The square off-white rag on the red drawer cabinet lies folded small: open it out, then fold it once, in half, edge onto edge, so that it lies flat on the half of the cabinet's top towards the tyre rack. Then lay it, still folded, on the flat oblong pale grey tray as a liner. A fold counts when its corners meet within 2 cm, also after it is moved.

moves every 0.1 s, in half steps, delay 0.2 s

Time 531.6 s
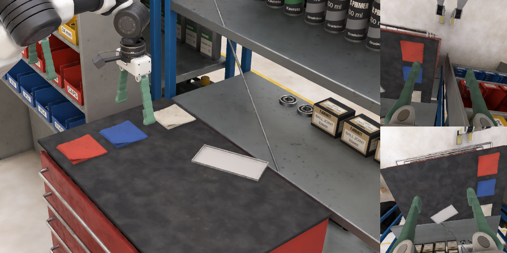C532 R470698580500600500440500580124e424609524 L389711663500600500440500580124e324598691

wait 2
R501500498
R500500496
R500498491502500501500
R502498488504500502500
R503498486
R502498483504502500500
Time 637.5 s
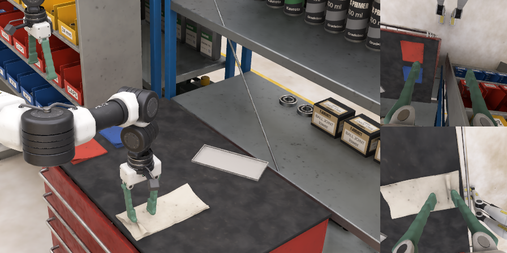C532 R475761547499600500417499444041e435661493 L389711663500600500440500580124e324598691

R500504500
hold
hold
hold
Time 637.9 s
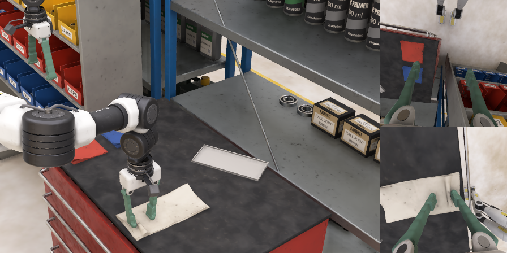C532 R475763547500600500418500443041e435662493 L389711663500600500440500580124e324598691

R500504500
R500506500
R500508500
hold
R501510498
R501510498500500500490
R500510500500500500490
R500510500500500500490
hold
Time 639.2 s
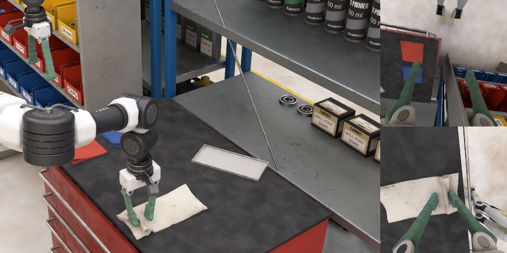C532 R475763548500600500418499443021e435662493 L389711663500600500440500580124e324598691

R501508498500500500493
R500508500500500500495
R500508500
hold
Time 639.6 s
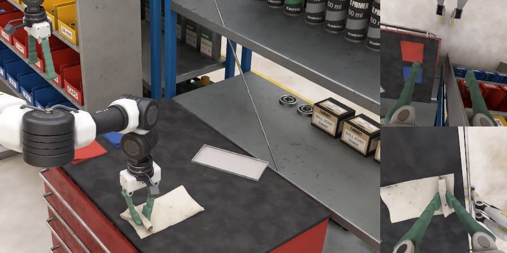C532 R475764547499600500418500443003e435662493 L389711663500600500440500580124e324598691

hold
R501510498
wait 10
R500512500
hold
R501510498
hold
hold
hold
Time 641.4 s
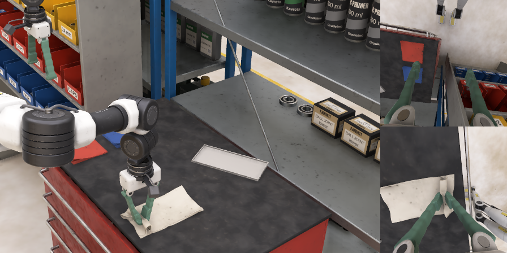C532 R475764547499600500418500443003e435662493 L389711663500600500440500580124e324598691

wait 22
R501502498
R502494501
R505482503
R507470504499500497500
R506466506e498480504
R506468506e502482505
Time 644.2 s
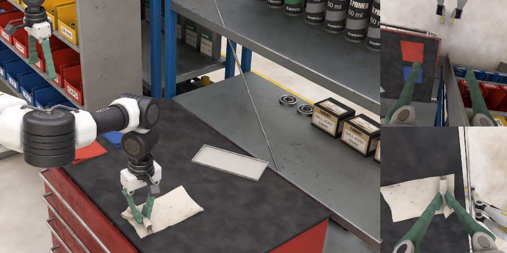C532 R476761548499600500418500443003e435661493 L389711663500600500440500580124e324598691

R507476504
R504488500
R504490502
hold
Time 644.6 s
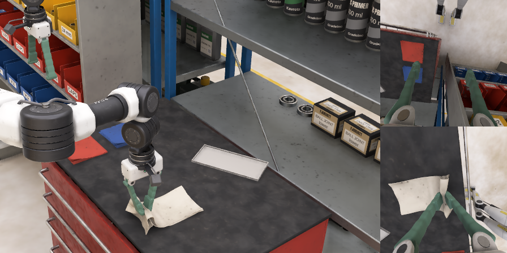C532 R477755548500600500418500443003e435659494 L389711663500600500440500580124e324597691

hold
hold
hold
hold
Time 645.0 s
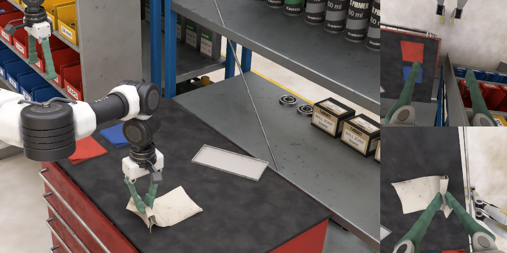C532 R477754549500600500418500443003e435659494 L389710663500600500440500580124e324597691

hold
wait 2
R504492505501500498500
R510484507504500497500
R518470512506500494500
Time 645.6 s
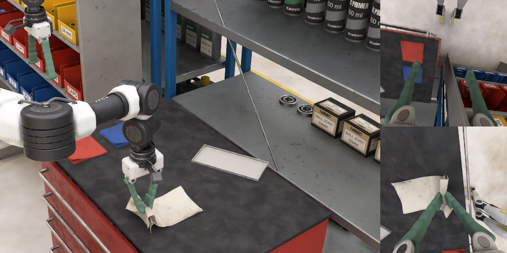C532 R477754549501600500418501443003e435659494 L389711663500600500440500580124e324597691

R525458518507500490500
R532444524509500487500
R539438528511502483500
R545434531512504482500
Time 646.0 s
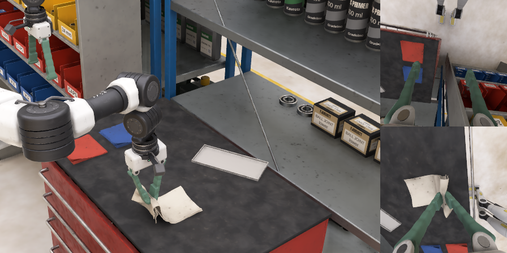C532 R482745553507600506418509443003e434657493 L389711663500600500440500580124e324597691

R547432535512504482500
R553432537513506480500e496478500
R556434539514508478500
R560436541513512475500
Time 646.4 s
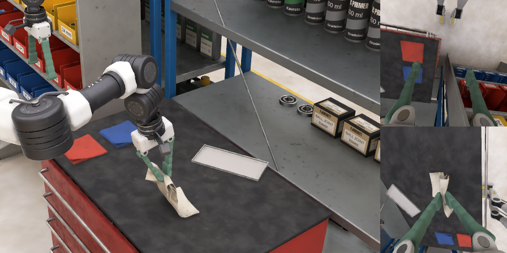C532 R493731560521597514419526448003e433654492 L389711663500600500440500580124e324597691

R563440543513516475500
R567448545513520475500
R568460546511522474500
R568472546510524473500
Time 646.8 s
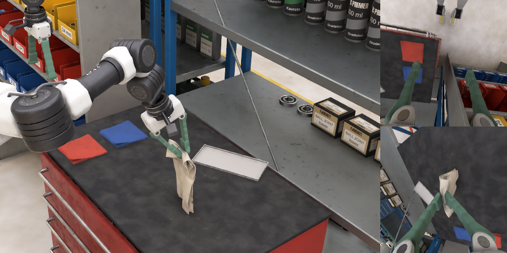C532 R506718569540590520420544460003e434651495 L389711663500600500440500580124e324597691

R570482547507528474500e521480545
R570488547506530476500e525476559
R570494547506530476500e528480567
R570498547506530476500
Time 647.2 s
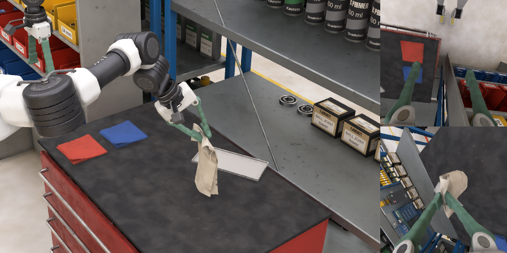C532 R521713579558580515423560478003e439647505 L389711663500600500440500580124e324597690

R570496547504530475500
R567498548503530477500
R567500549501528478500
R563502552500528479500e522500619
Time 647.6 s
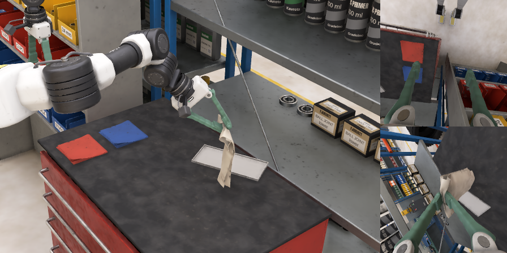C532 R536713589572569503431573497003e445645523 L389711663500600500440500580124e324597691

R560504553497526480500
R559504550497524480500
R557508542498524483500
R554506531498520483500
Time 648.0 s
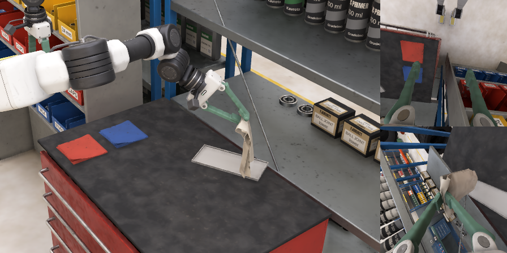C532 R549713600580558487442581508003e449647550 L389711663500600500440500580124e324597690

R551506523497516485500
R543504512497512489500
R536504506498508492500
R527502501498504495500
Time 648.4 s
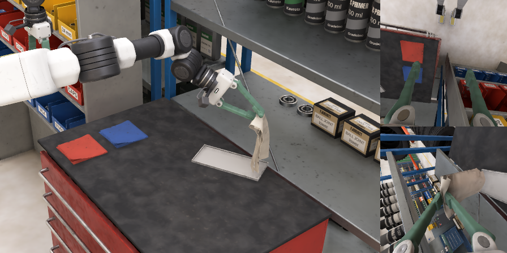C532 R560714605583550476452587514003e448655570 L389711663500600500440500580124e324597690

R518504501498502495500
R509500500
hold
hold
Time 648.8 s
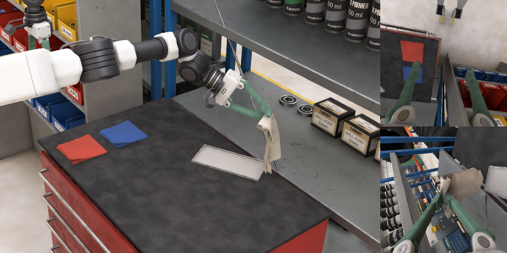C532 R564715606584547474455588514003e447659576 L389711663500600500440500580124e324597691

hold
hold
hold
hold
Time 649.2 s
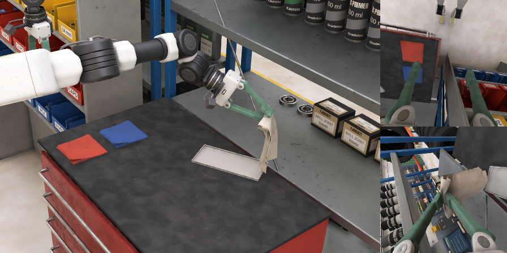C532 R564715606584547474455588514003e447659575 L389711663500600500440500580124e324597691

hold
hold
hold
hold
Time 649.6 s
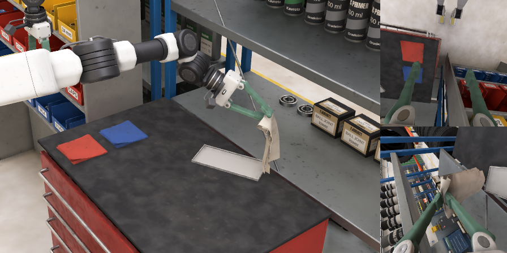C532 R564715605584547474455588514003e447659575 L389711663500600500440500580124e324597691

hold
hold
R505504496
R508508489499500497500
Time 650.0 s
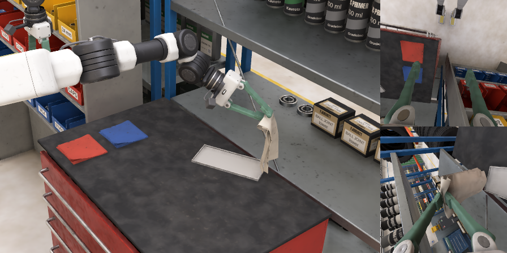C532 R564715605584547474455588514003e447659575 L389711663500600500440500580124e324597691

R511514479497500496500
R512518477498500495500
R503522486500502500500
R489526499502500505500
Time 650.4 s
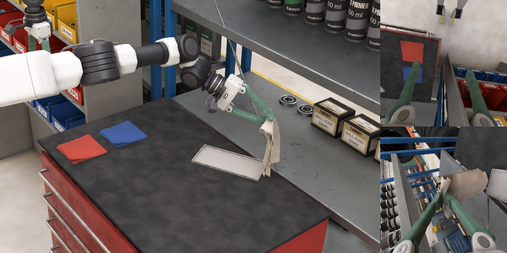C532 R566718602585545473457590513003e448661573 L389711663500600500440500580124e324597691

R472526514504500514500
R457526520509502521500
R451528528514504525500
R448534529518506530500
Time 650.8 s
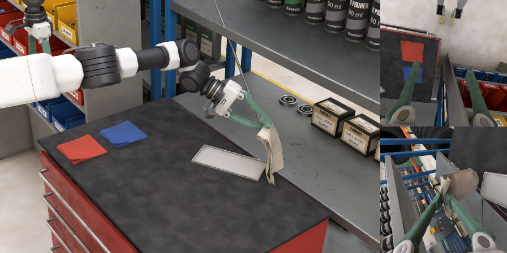C532 R561723604581553474450585517003e448661573 L389711663500600500440500580124e324597691

R449542532520506531500
R453544529522506530500
R457544525524506531500
R463542523527504530500
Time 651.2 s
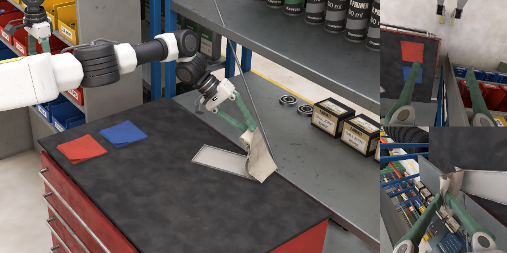C532 R550731610567572480434569530003e448662575 L389711663500600500440500580124e324597691

R464540521527502530500
R467538519528500529500
R470534518528498529500
R472532514528498529500
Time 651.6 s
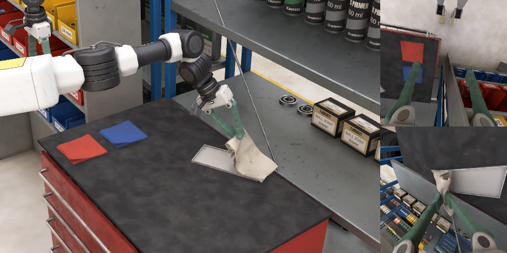C532 R543740615549587495422546543003e448664574 L389711663500600500440500580124e324597691

R475530514527496526500
R480526512526492523500e501512503
R486518509522492519500e497510514
R490508506516496513500e495510518
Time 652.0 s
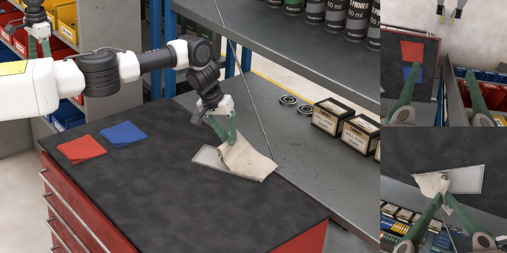C532 R537747618532594514414522547003e448667574 L389711663500600500440500580124e324597691

R493504505508498506500e498506512
Re499502506
hold
hold
